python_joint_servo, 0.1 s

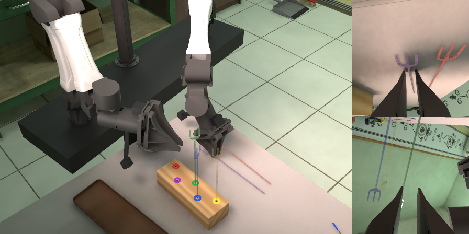R joints -13 -6 161 -60 53 -12, 431 -286 164, 91 42 -7, -42 89 -16, 22. L joints 54 58 59 35 116 39, 436 -132 14, 60 -8 -79, 14 99 1, 14. Camera 892 -798 874, -50 55 -67, 76 65 -3
right.servo_j([-0.223, -0.109, 2.818, -1.054, 0.921, -0.215])
right.gripper.move(0.022)
left.servo_j([0.943, 1.017, 1.025, 0.617, 2.032, 0.689])
left.gripper.move(0.014)

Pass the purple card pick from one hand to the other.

right.servo_j([-0.234, -0.106, 2.815, -1.058, 0.881, -0.236])
left.gripper.move(0.015)
